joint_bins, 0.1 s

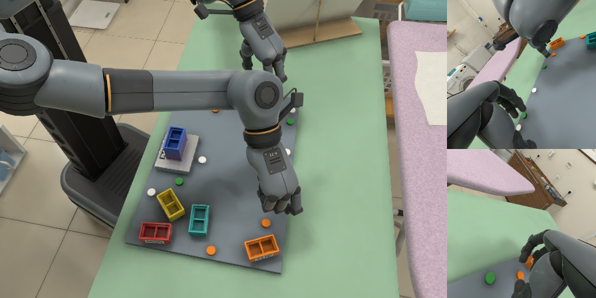R joints 68 24 -80 59 40 -77 94, 720 -111 60, -6 -8 -100, 82 -58 0, 15, tips 17 25 108, 26 68 109, 6 44 75, -13 40 66. L joints 28 43 -41 116 29 -73 39, 567 110 116, 0 1 -100, -95 33 0, 49, tips 17 -14 124, 27 -80 125, 6 -79 125, -13 -40 67. Torso joints 727. Base. Camera 800 -404 674, -30 46 -83, 86 52 -2

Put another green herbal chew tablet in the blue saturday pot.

130 118 128 114 130 126 132 39 128 128 128 128 128 128 128 128 128 128 128 128 133 130 129 114 144 139 107 130 128 128 128 128 128 128 128 128 128 128 128 128 128 128 128 128
